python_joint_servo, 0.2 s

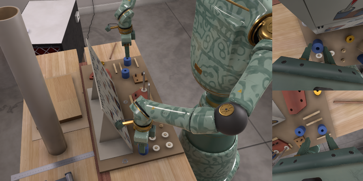R joints 90 67 -113 116 -126 81 -136, 367 -325 114, -1 0 -100, -26 -97 1, 52. L joints 73 36 -96 87 98 -85 48, 475 202 55, 1 0 -100, -50 -87 -1, 38. Torso joints 442. Base. Camera 679 791 959, -21 -68 -70, -94 33 -3
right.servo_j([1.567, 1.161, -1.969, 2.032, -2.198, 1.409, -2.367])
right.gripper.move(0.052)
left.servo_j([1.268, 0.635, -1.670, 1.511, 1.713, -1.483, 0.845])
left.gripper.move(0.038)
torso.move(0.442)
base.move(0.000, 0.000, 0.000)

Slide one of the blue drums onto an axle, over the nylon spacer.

left.servo_j([1.282, 0.644, -1.669, 1.531, 1.725, -1.497, 0.858])
left.gripper.move(0.000)
